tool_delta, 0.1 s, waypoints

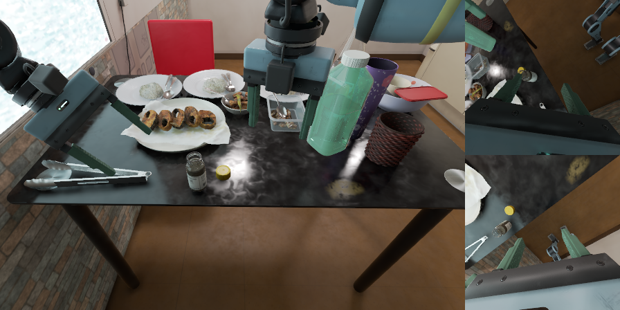R 75 229 323, 1 100 0, 91 -1 -41, 75. L -181 266 304, 60 80 0, -61 46 -64, 80. Camera 461, 0 68 73, 100 0 0

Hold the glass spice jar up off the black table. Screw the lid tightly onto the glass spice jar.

R500500501 L501494506500500500500
